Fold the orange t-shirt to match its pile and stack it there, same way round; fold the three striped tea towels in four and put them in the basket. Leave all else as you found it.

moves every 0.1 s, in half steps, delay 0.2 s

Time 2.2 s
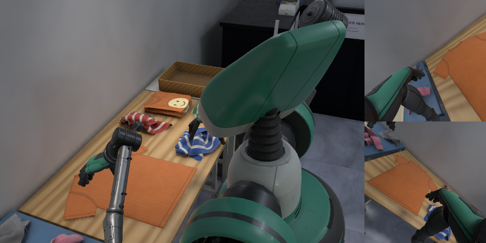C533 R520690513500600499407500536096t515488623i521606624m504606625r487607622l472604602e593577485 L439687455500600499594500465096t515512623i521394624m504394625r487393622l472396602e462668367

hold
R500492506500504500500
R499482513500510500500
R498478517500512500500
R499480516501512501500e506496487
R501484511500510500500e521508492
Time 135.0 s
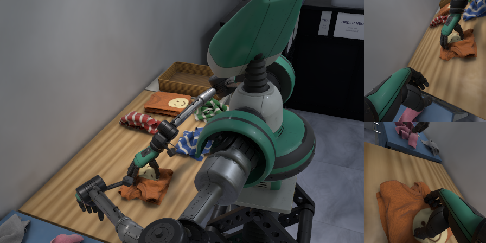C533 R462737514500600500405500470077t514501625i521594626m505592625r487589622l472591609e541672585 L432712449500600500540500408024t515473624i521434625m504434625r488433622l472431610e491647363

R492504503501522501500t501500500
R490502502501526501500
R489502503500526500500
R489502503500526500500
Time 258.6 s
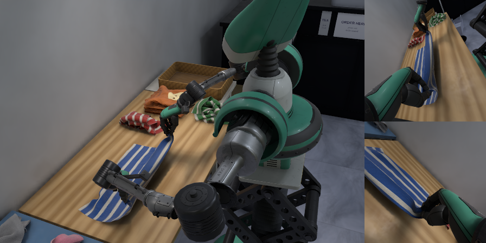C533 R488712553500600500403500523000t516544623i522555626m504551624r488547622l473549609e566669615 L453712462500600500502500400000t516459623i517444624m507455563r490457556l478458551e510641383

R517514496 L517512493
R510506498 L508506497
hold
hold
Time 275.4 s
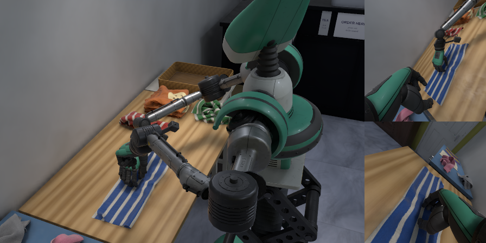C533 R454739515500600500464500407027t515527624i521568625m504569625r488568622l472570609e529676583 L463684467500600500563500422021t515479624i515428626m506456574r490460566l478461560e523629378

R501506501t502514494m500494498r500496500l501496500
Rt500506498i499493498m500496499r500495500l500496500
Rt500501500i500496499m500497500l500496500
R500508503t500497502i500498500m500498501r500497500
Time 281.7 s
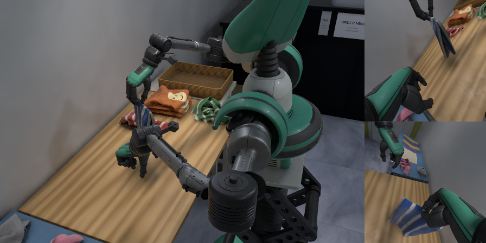C533 R463662537500600501417501444000t515544622i519560625m505559625r487555622l473556609e537644608 L462684467500600500563500422021t515479624i515428626m506456574r490460566l478461560e523629378

R500500500500500500500
hold
hold
hold
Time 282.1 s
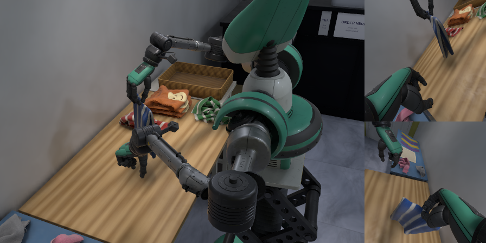C533 R463662537500600501417501444000t515544622i519560625m505559625r487555622l473556609e537644608 L462685467500600500563500422021t515479624i515428626m506456574r490460566l478461560e523629378

hold
hold
hold
hold
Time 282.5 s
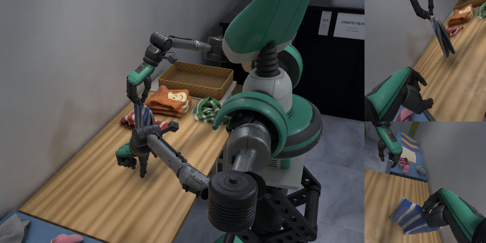C533 R463662537500600501417501444000t515544622i519560625m505559625r487555622l473556609e537644608 L462685467500600500563500422021t515479624i515428626m506456574r490460566l478461560e523629378

hold
hold
hold
hold
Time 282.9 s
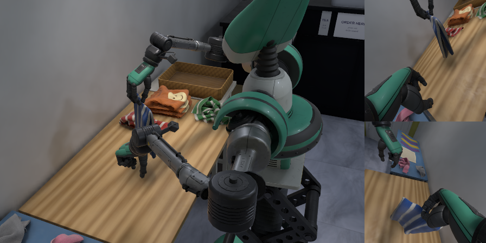C533 R463662537500600501417501444000t515544622i519560625m505559625r487555622l473556609e537644608 L462684467500600500563500422021t515479624i515428626m506456574r490460566l478461560e523629378

hold
hold
hold
hold
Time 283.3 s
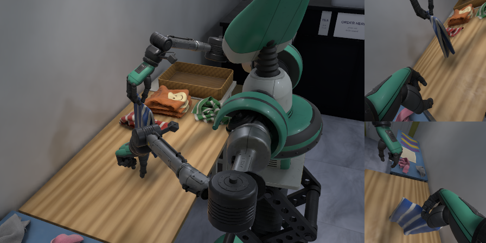C533 R463662537500600501417501444000t515544622i519560625m505559625r487555622l473556609e537644608 L462685467500600500563500422021t515479624i515428626m506456574r490460566l478461560e523629378

hold
B500496500
B500487500
B500476500
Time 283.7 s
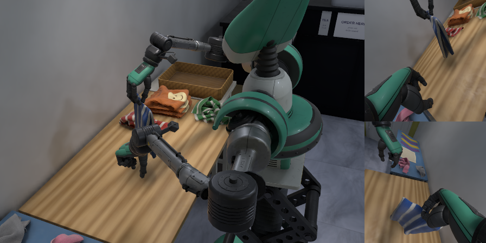C533 R463662537500600501417501444000t515544622i519560625m505559625r487555622l473556609e537644608 L462685467500600500563500422021t515479624i515428626m506456574r490460566l478461560e524629378

B500466500
B500457500
B500449500
B500444500
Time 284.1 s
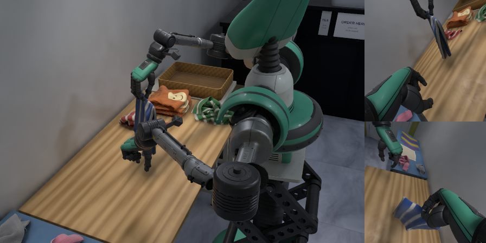C533 R468662549500600501417501444000t515544622i519560625m505559625r487555622l473556609e542644621 L467685480500600500563500422021t515479624i515428626m506456574r490460566l478461560e528629391

B500442500
B500442500
B500442500
B500445500
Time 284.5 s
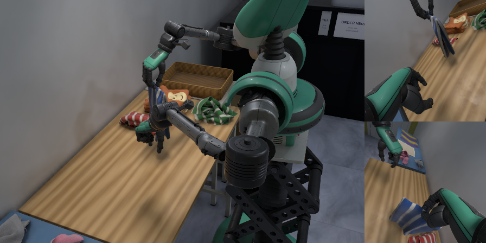C533 R477662573500600501417501444000t515544622i519560625m505559625r487555622l473556609e551644644 L476684503500600500563500422021t515479624i515428626m506456574r490460566l478461560e537629414

B500451499
B500458499
B500467500
B500477500
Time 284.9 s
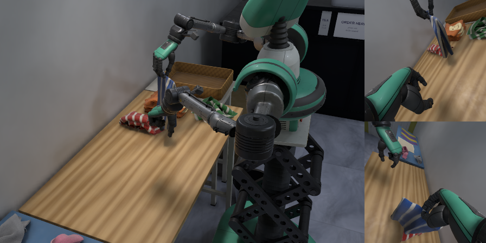C533 R485662596500600500417500444000t515544622i519560625m505559625r487555622l473556609e559644664 L485684526500600500563500422021t515479624i515428626m506456574r490460566l478461560e545629434

B500488500
hold
hold
hold
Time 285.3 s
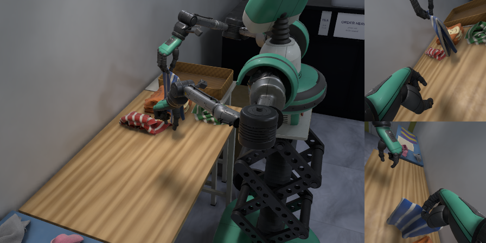C533 R487662600500600500417500444000t515544622i519560625m505559625r487555622l473556609e561644670 L486684530500600500563500422021t515479624i515428626m506456574r490460566l478461560e547629440

hold
hold
hold
R505498515500504500500
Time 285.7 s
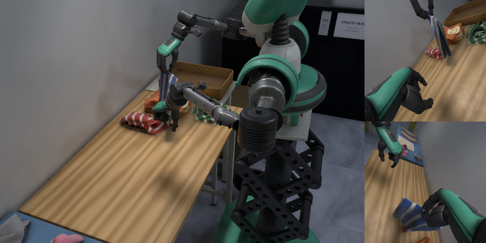C533 R487662599500600501417501444000t515544622i519560625m505559625r487555622l473556609e561644670 L486684529500600500563500422021t515479624i515428626m506456574r490460566l478461560e547629440

R509496532500508500500
R516496554500514500500
R521494573500518500500
R521494581500520500500
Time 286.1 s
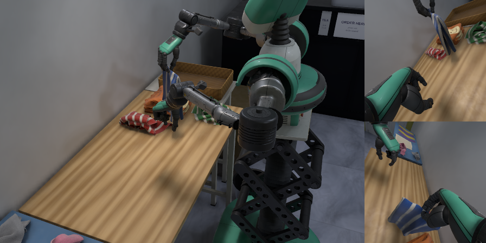C533 R488662605500600501414500449000t515544622i519560625m505559625r487555622l473556609e565644673 L486685529500600500563500422021t515479624i515428626m506456574r490460566l478461560e547629440

R523494579500520500500
R521494578500520500500
R520494577500520500500
R520494577500518500500
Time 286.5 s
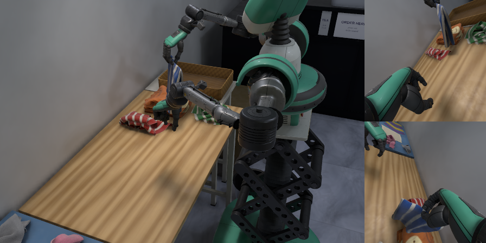C533 R493661625500600500407500464000t514544622i519560625m505559625r487555622l473556609e577644680 L486685529500600500563500422021t515479624i515428626m506456574r490460566l478461560e547629440

R521494578500518500500e558488520
R518496578500520500500
R514496580500520500500
R511498580501518499500
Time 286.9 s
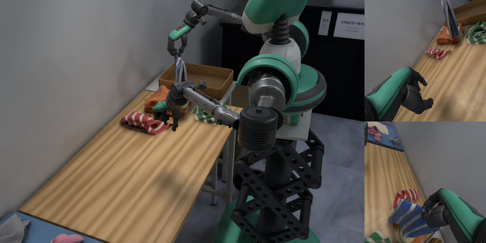C533 R497660642499600500403499478000t514544622i519560625m505559625r487555622l473556609e589642684 L486684529500600500563500422021t515479624i515428626m506456574r490460566l478461560e547629440

R509500580501518499500
R509500580500520500500
R509498580500520500500
R509498580500518500500
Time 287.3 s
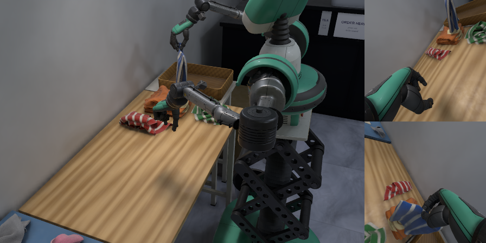C533 R498660657500600500401500490000t514544622i519560625m505559625r487555622l473556609e597642686 L486685529500600500563500422021t515479624i515428626m506456574r490460566l478461560e547629440

R509500580500518500500
R509500580501518499500
R509500580501518499500
R509498580500520500500
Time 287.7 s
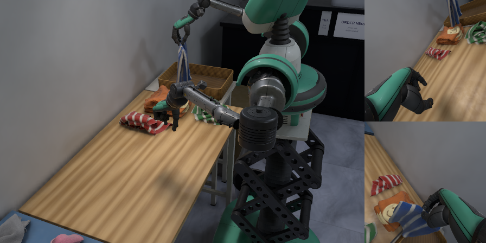C533 R500660674500600499400500503000t514544622i519560625m505559625r487555622l473556609e602641686 L486684529500600500563500422021t515479624i515428626m506456574r490460566l478461560e547629440

R509500580501520501500
R504502579501518501500
R497506578500516500500e497494500
R490512577501516499500
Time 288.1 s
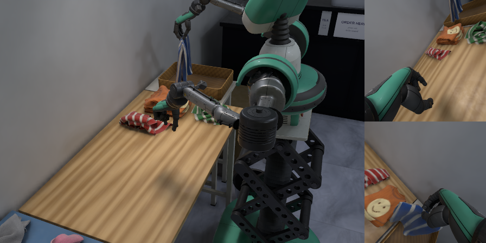C533 R501660694500600499402500519000t513544622i519560625m505559625r487555622l473556609e604641686 L486684529500600500563500422021t515479624i515428626m506456574r490460566l478461560e547629440

R484514577503516500500
R483516576501516501500
R481516575500516500500
R484514569500516500500
